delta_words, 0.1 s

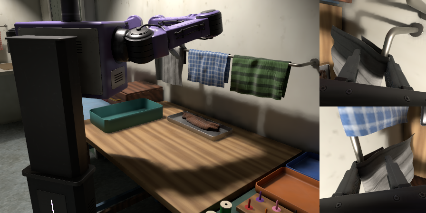R 108 191 1438, 56 70 43, -56 71 -43, 48. L -15 191 1597, 56 71 43, 56 -71 43, 47. Base. Camera 536, 0 32 95, 100 1 0

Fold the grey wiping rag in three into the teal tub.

R left 1 down 1 near 1 tipaway 0 close 3 L left 1 down 1 near 1 tipaway 0 close 2 B500500500
